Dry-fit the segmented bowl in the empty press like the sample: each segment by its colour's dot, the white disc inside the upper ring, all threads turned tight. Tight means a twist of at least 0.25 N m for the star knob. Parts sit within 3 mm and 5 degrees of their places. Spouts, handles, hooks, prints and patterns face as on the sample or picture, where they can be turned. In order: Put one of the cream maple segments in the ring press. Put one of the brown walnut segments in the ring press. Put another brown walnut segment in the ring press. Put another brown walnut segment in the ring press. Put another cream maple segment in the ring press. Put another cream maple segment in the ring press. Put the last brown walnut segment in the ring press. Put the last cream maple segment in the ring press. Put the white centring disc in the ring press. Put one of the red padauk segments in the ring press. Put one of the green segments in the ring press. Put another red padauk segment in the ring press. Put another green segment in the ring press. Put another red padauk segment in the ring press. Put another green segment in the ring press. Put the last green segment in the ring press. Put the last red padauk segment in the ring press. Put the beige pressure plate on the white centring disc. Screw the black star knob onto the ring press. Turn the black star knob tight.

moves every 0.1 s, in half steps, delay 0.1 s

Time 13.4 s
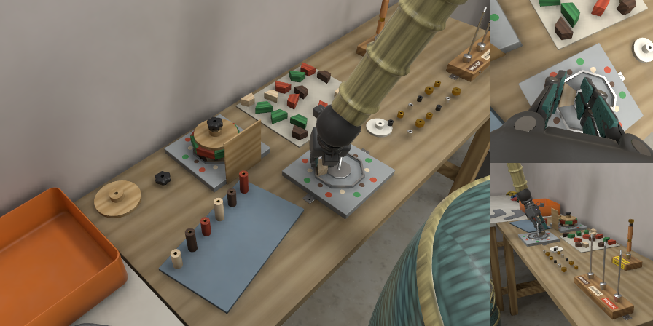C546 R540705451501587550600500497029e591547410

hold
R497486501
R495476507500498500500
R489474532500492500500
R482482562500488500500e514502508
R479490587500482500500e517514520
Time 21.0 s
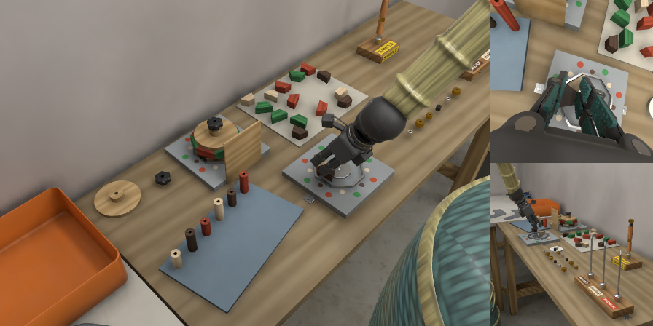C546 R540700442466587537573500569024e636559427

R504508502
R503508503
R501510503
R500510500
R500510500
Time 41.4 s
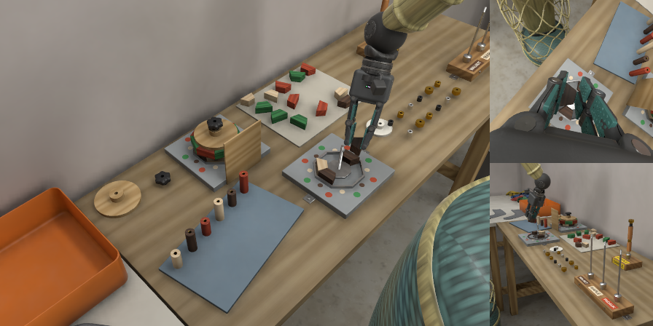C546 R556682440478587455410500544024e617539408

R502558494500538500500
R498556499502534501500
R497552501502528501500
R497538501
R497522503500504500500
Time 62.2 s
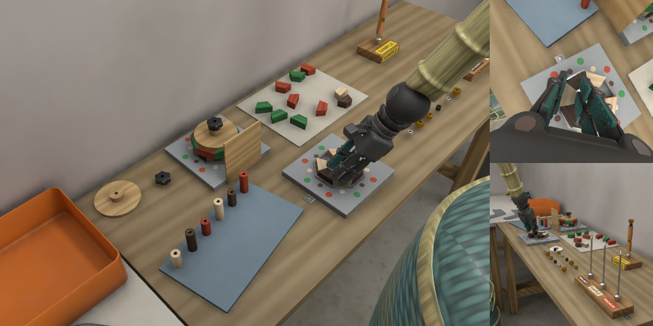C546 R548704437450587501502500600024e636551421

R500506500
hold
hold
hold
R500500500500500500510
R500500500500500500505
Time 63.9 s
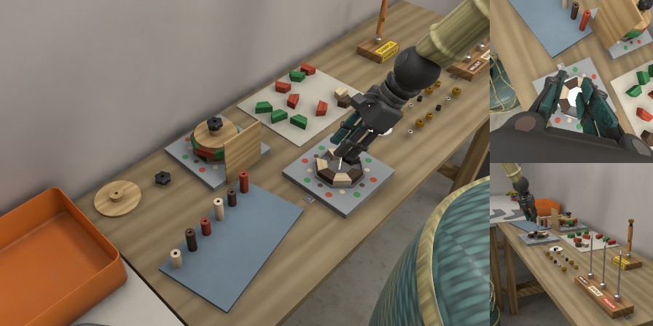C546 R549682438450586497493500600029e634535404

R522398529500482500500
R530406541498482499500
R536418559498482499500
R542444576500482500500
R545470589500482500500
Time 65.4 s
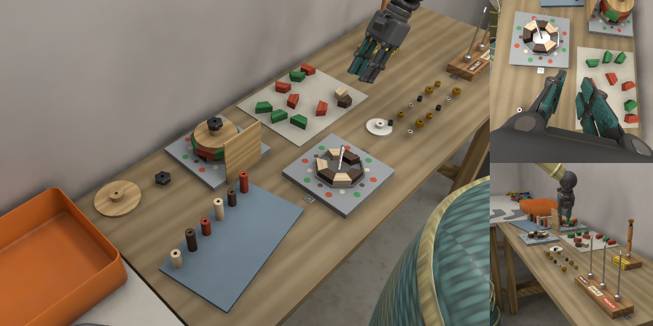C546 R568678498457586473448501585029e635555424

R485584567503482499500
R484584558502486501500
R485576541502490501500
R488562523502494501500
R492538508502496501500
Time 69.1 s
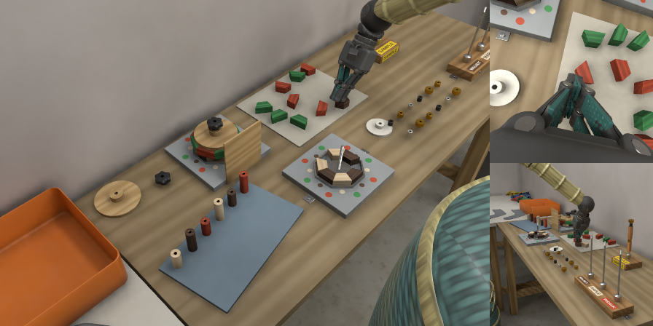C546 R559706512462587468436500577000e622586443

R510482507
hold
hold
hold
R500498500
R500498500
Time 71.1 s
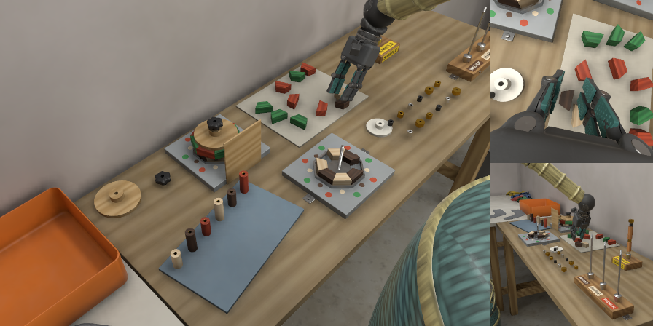C546 R561703513462586468436500577036e623584442

R506504502
R502504501
hold
hold
hold
hold
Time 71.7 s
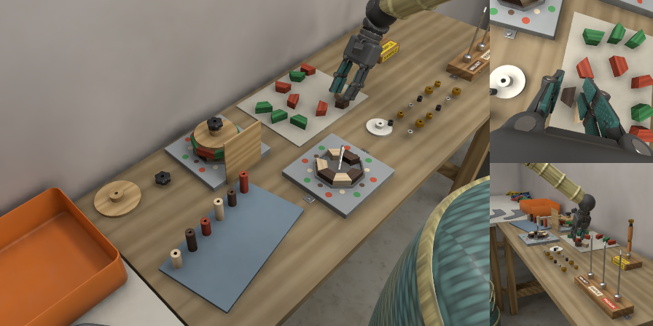C546 R562703514462586468436500577036e624585442

R498500499500500500464
R495502496
R495504496
R495504496
R497504497
R499506497
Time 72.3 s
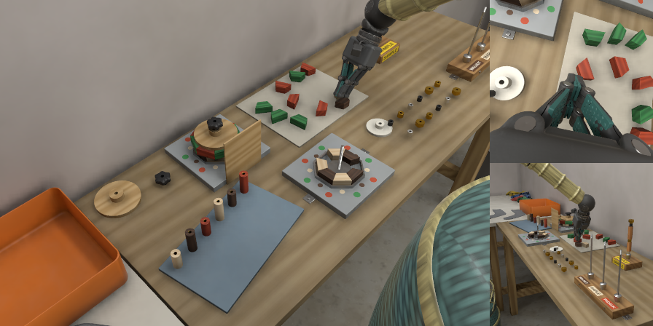C546 R562704513462586468436500577000e623585442

R498508499
R500508500
R500508500
R500508500
hold
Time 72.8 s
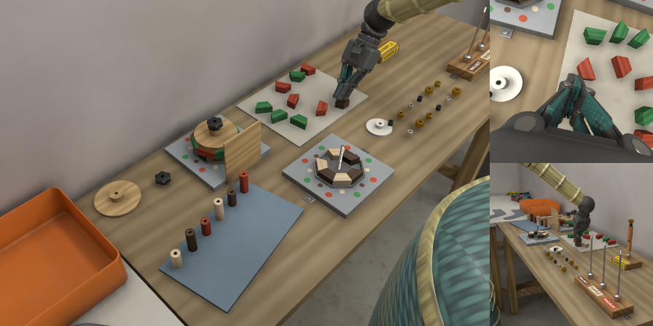C546 R561706513462586468436500577000e623586443

R500500500
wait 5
R498500499
R496502498
R494502498
R492502494
R488502493
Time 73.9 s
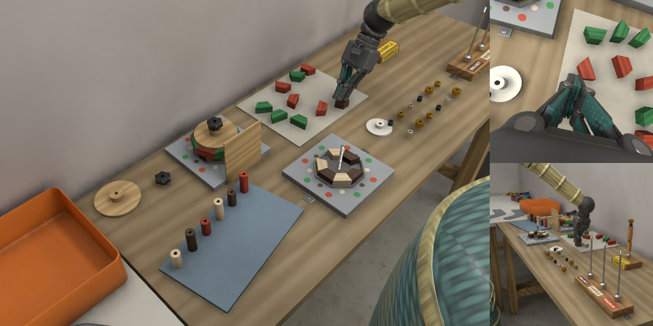C546 R561706513462587468436500577000e623586443

R487500495
R491496496
R498490499
R505484504
R508482506
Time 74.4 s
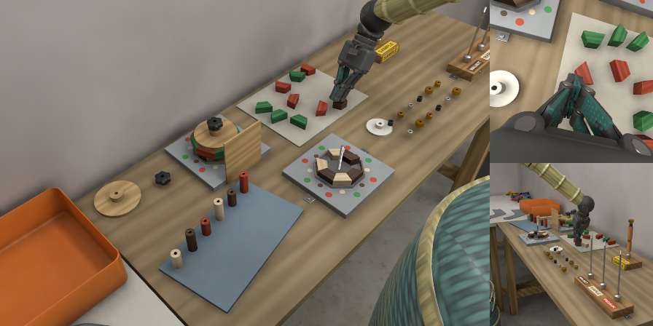C546 R559705512462587468436500577000e622585442

R507488505
hold
hold
hold
R498500499500500500536
hold
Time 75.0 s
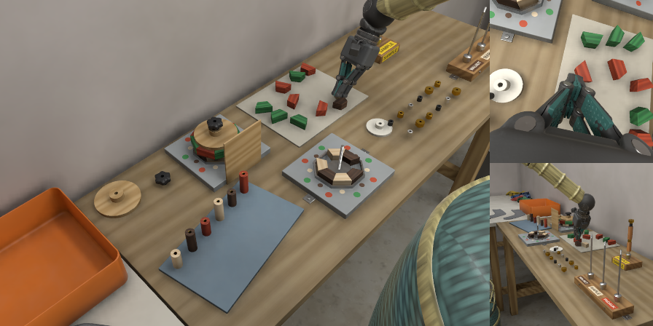C546 R560703513462586468436500577000e622584442

hold
hold
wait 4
R500500500
R502504501
R502508501
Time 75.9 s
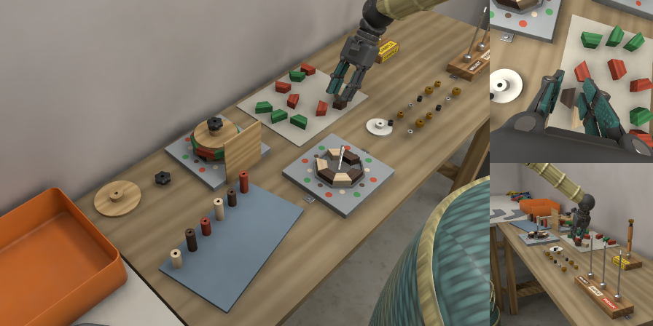C546 R560703513462586468436500577036e622584442

R502510501
R502510501
R501510498
R499512497
R498512499
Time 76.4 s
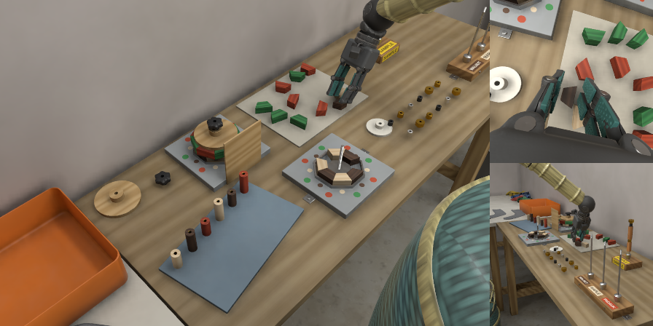C546 R561706513462586468436500577036e622586443

R500508500
hold
hold
hold
hold
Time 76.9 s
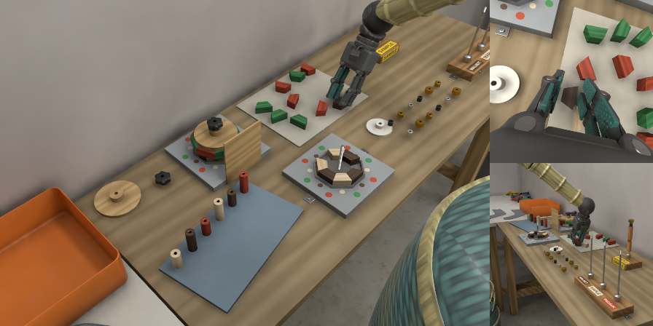C546 R561707513462586468436500577036e622587443

R500500500500500500482
hold
hold
hold
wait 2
R498480499
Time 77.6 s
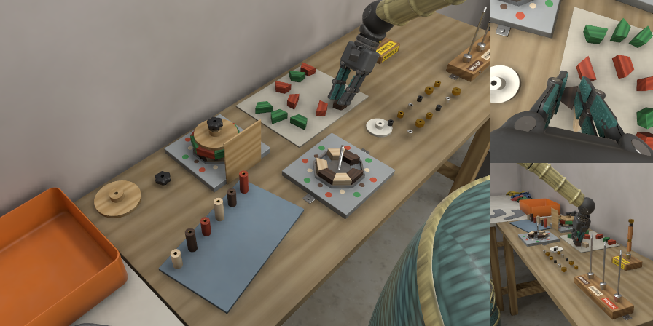C546 R561708513461586468436500577024e622587443

R497462497
R490458476
R483466452500498500500
R473474426500496500500
R464478406
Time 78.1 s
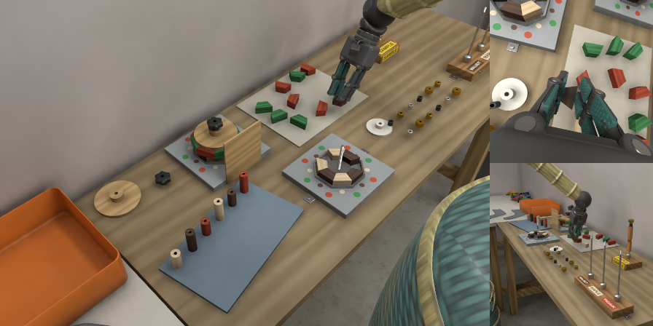C546 R558699506462587468435500576024e623579440

R459482396500496500500
R461484392
R461488392498496499500
R460490394498496499500e492456468
R460494394498496499500
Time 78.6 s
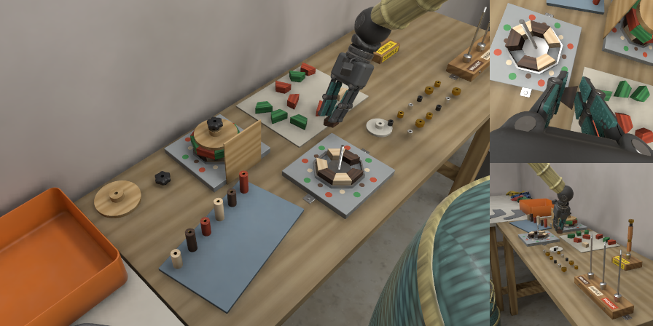C546 R547695478463587467433499574024e621563430

R465496398
R470502416500498500500
R479510441500498500500
R490516467
R498516488497498501500
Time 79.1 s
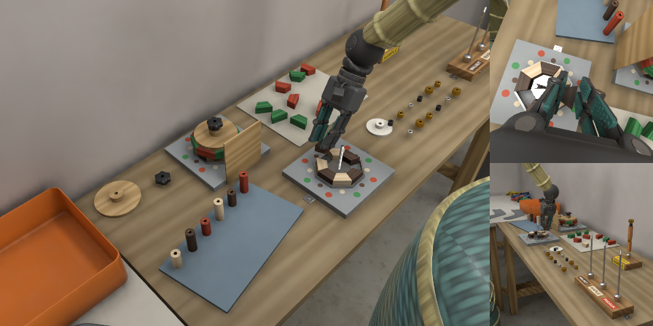C546 R540696456464587466431500573024e617554423

hold
hold
hold
hold
hold
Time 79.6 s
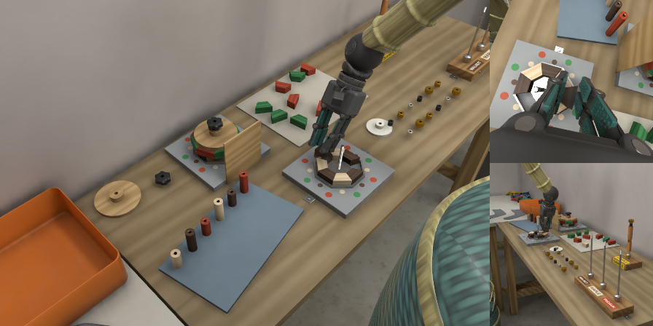C546 R540698455464586465431500572024e618556424

R502504501
R503508499
R503510499503500499500
R503510497
R502510496500500500500
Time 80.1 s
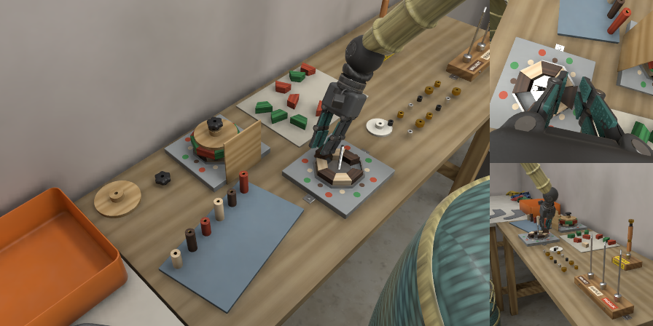C546 R540699455464587466431500572024e617556425

R502510496
R503510499
R502510496
R501510498
R500510500
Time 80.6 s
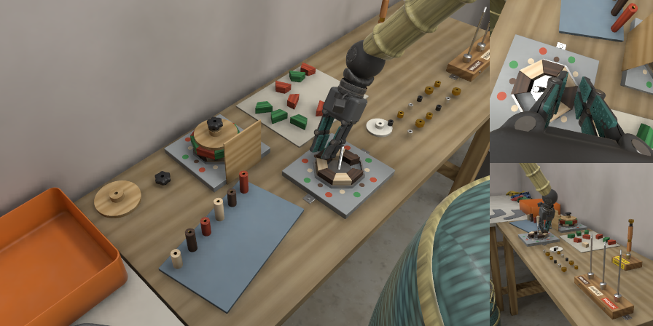C546 R541702454464587466431500572024e617558426

R500510500
R500510500
hold
hold
R498500499500500500510
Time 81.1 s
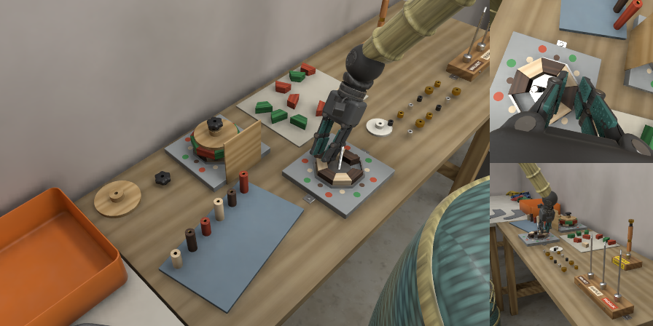C546 R541704454464587466431500572024e617559427

R498500499500500500505
hold
hold
hold
hold
R501486503
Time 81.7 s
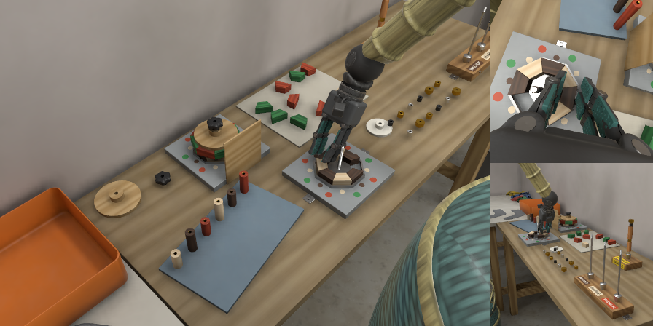C546 R541704454464587466431500572029e617559427

R502476510
R509474534
R519482562500498500500
R526490587500496500500
R530494599500496500500
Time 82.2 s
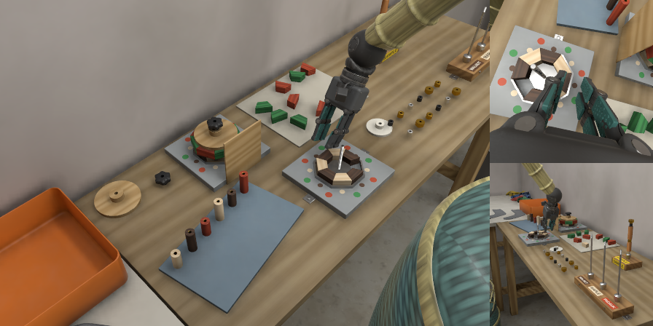C546 R544699464464587465430500572029e619558427

R531496602
R529498601500496500500e510546533
R531500602e509552534
R531502602500498500500e504554532
R529502601500498500500e499558532
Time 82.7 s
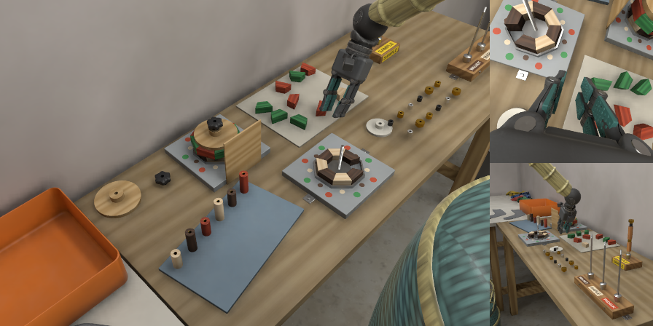C546 R552699492465586464428500569029e621570435

R527502600500496500500e497564533
R529506601503496499500
R529510597503496499500
R521512578
R515514556
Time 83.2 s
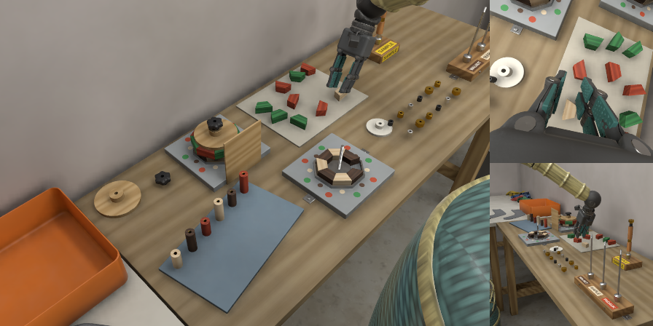C546 R560700519467587463425500567029e619588444

R507514529
R502512510
R497508501
R498504499500500500500
hold
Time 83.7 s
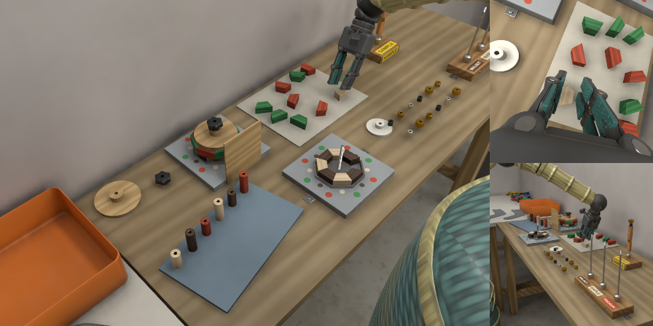C546 R562703525467587463426500567029e618597447

hold
R500498500500500500504
R500502500
R500508500
R500512500500498500500
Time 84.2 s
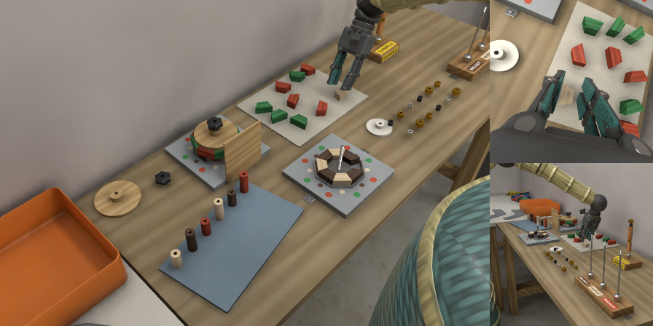C546 R562704525467587463425500567033e618597447

R498512499
R498512499
R500510500
R501510498
R501510498
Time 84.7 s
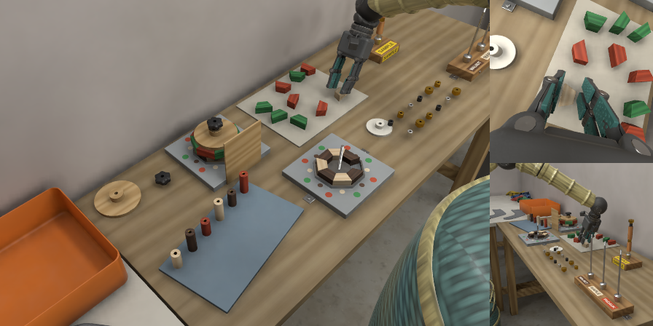C546 R562707525467587462425500566033e617600448

hold
R500502500
hold
hold
R498500499500500500485
hold
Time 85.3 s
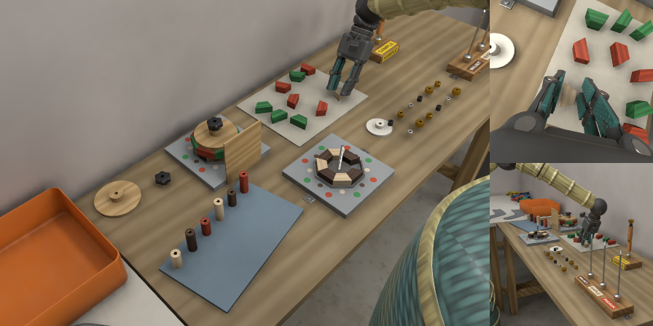C546 R562708525467587462425500566033e617600448

hold
hold
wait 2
R500482500
R502466496
R501460481500496500500
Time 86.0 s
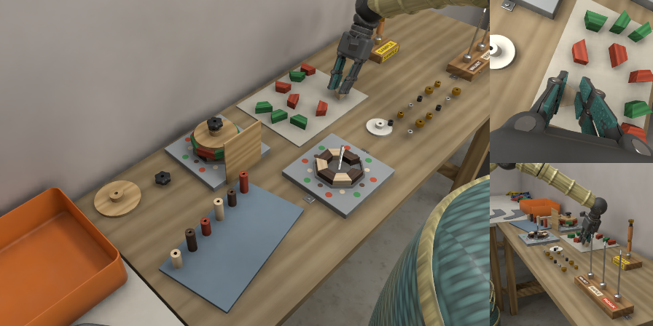C546 R562706525467587462425500566024e617600448

R500466459500490500500
R499474430500482500500
R500478407500476500500
R501482394500472500500e518430468
R502486392498472499500e515436469
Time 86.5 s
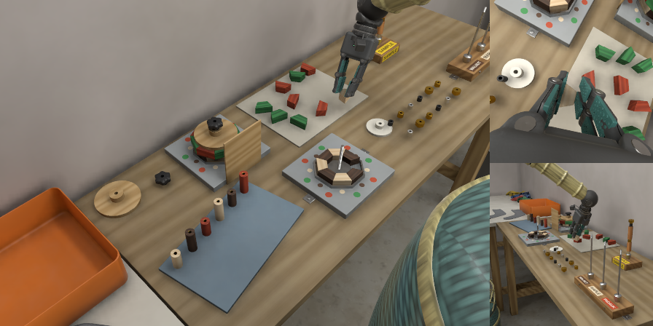C546 R562699508472587459416499555024e620584442

R502488392498472499500e509440469
R499488393498470499500e504444469
R498490391498470499500e502448468
R500490392498472499500e500450470
R501492394498472499500e500454470
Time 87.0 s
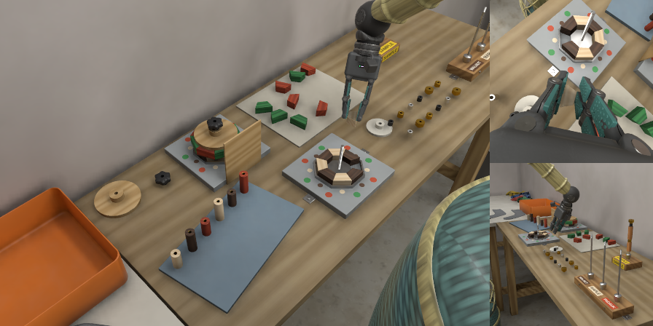C546 R562696479484587453405499531024e623568433

R499494393498472499500e495458470
R498496393498472499500e493460471
R498498397498474499500e490464472
R497504420500480500500e491476481
R497512446500488500500
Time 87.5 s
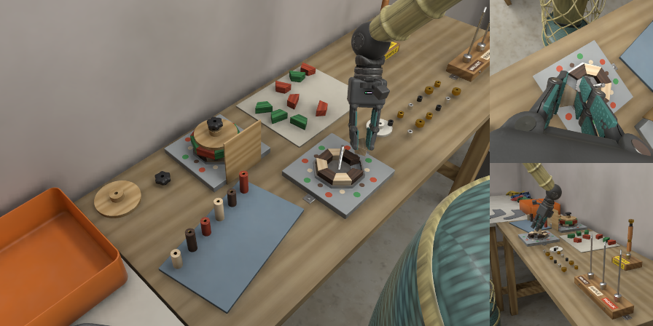C546 R563695451496587450400500507024e622556425

R496514472498494499500
R498512490
R498506499
R499502502
hold
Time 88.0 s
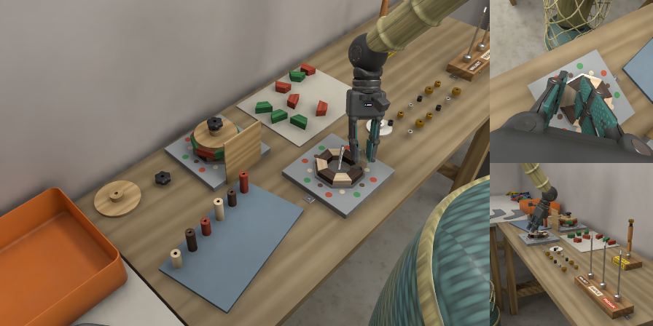C546 R562698445499586450400500503024e620555424

hold
R500500500
R500504500
R500508500
R498510499
R497510501
R496508500
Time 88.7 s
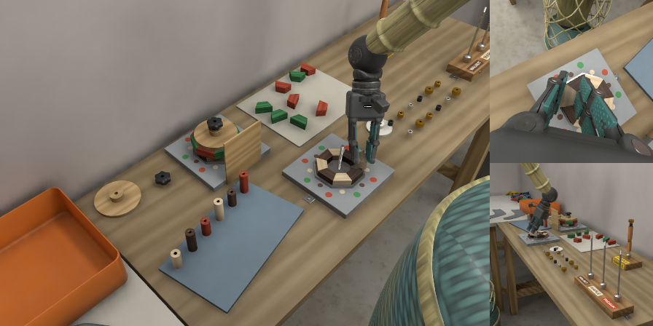C546 R562699446499586450400500503024e620556425

R496508498
R496510498
R496510498
R497510501
R497508501
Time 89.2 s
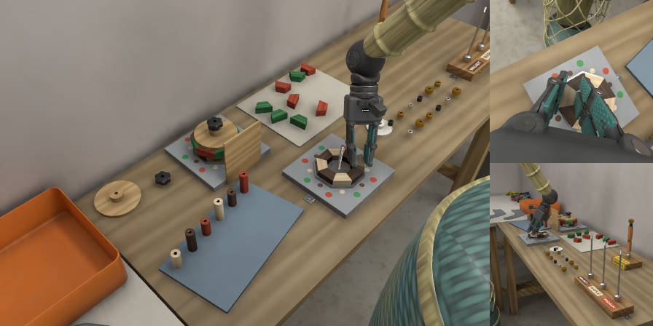C546 R561702446499586450400500503024e618558426

R498508499
R498510499
R498510499
R500508500
R500506500
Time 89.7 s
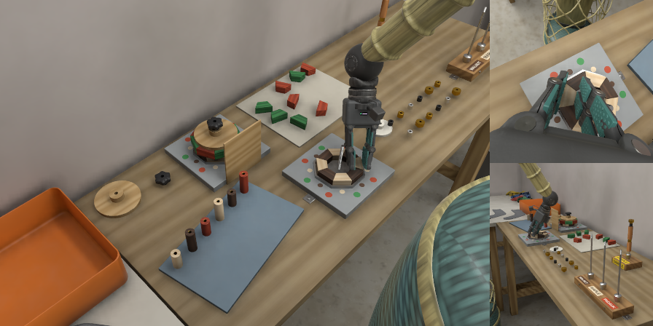C546 R561704446499586450400500503024e617560428

hold
hold
R500500500500500500510
R500500500500500500505
hold
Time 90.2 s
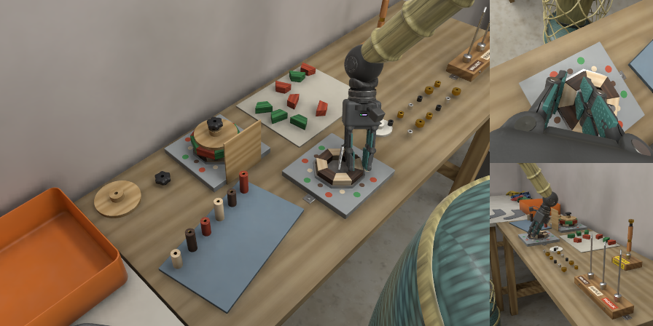C546 R561705446498586450400500503034e617560428

hold
hold
hold
R502482501502502501500
R505466504504508500500
R512464518507518499500
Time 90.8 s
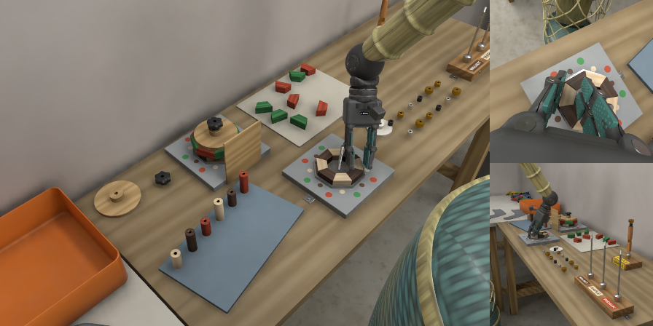C546 R561703446498587451400500504029e618559427

R520474530512530498500
R524484541514536497500
R526492541514536497500
R524496541512536497500e514484487
R524500541513536495500e507486488
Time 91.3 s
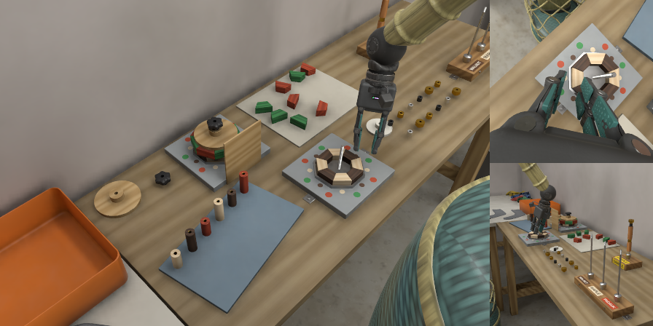C546 R566698455487592463405500532029e623551421

R525502543514536493500
R523502542514536493500
R523504542512538492500
R522506540512538492500
R521508542511536489500
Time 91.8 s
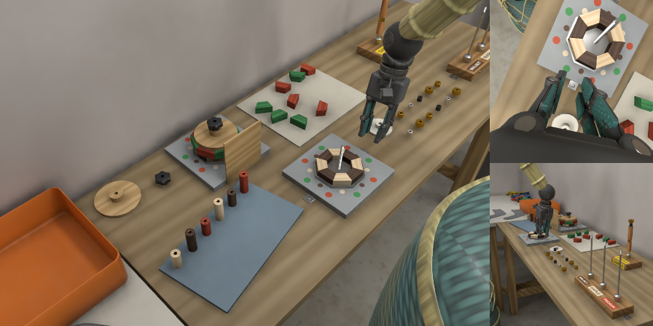C546 R573699467483596478422500563029e622548418

R522508540511536489500
R521506542511536489500
R521508542509536489500
R521510542507536488500
R520512541507536488500
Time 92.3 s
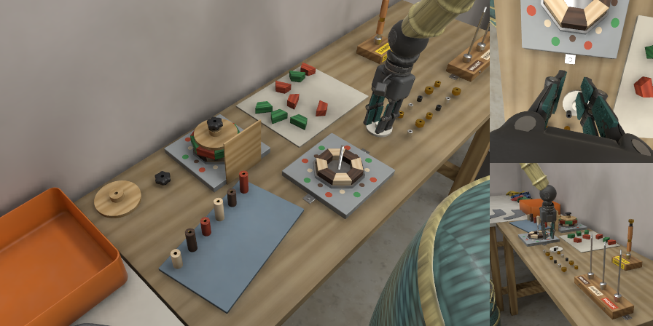C546 R579701478487599492448500585029e611547416

R518512540508536486500
R519512538506536485500
R519516538505534487500
R515520537505528489500
R510520522502516494500
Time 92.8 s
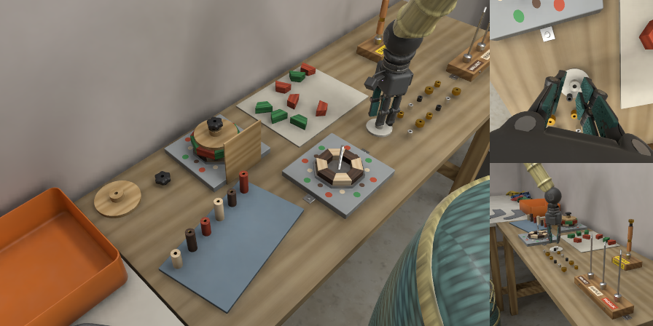C546 R584705489498600499479500598029e594552416

R504516506501506498500
R503508499
hold
hold
hold
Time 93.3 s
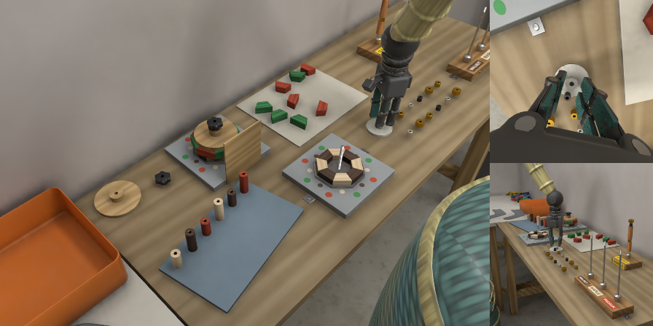C546 R585708491500600500483500599029e590555418

R498504499
R498508499
R498510499
R501510498
R501508498
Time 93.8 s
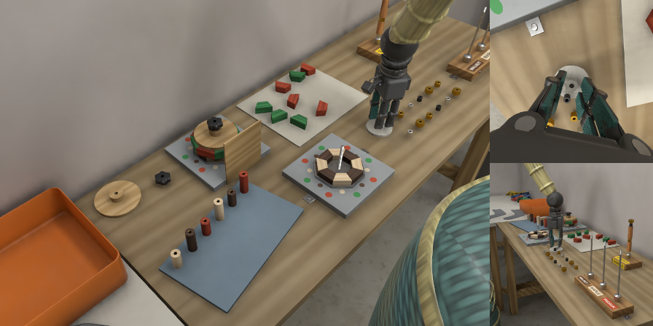C546 R585710491500600500483500599029e590556418

R500508500
R498510499
R498510499
R500510500
R500508500
